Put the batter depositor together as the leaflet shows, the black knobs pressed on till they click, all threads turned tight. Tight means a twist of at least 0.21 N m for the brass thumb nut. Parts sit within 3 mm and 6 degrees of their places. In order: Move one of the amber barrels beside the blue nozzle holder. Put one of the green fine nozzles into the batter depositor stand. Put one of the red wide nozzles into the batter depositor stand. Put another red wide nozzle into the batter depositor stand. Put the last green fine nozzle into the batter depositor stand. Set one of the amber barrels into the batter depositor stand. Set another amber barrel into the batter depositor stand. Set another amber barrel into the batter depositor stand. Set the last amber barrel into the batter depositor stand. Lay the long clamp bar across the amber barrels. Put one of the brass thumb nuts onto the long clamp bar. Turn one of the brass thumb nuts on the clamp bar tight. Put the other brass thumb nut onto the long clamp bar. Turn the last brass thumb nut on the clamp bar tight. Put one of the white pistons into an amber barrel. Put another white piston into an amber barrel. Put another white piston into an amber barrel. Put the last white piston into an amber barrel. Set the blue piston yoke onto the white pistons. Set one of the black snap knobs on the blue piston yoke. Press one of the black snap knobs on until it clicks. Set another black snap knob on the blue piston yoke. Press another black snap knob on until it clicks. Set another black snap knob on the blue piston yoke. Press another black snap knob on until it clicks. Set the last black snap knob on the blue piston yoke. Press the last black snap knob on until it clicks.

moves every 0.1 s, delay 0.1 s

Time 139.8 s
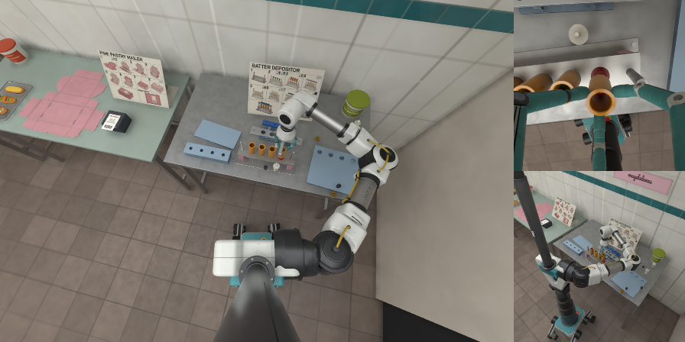C569 R530728366501600499565498424030t500480699i520512699m482511699e604663321 E500569

R500503501
hold
hold
hold
R499503499
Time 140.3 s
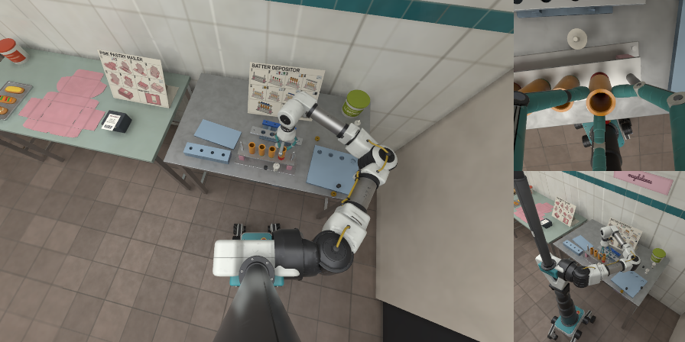C569 R531729367502600500565499424030t500480699i520512699m482511699e604664321 E500569

R499506499
R499509499
R499510499
R499510499
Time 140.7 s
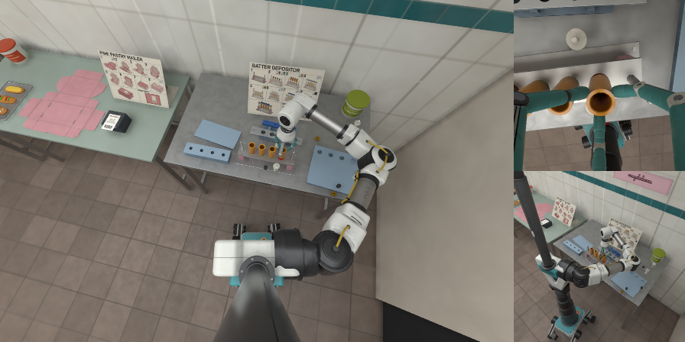C569 R531732368502600500565498424030t500480699i520512699m482511699e604665321 E500569

R498509499
R499506499
hold
R499500499
